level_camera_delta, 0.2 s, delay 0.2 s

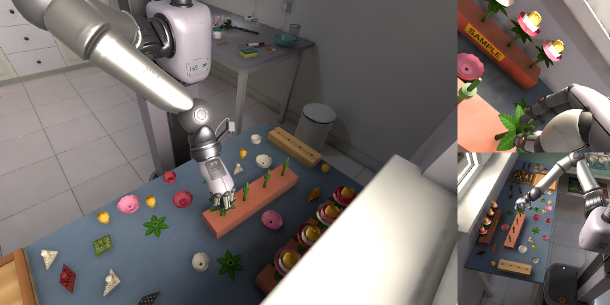R 11 442 294, 0 100 0, 50 0 -86, 10, tips 12 27 105, 20 49 106, 5 50 106, -8 35 52. Base. Camera 549, 4 70 71, 100 -6 0

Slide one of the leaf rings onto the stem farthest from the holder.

R496477499500500500519t500492500i500511500m500511500r500499503
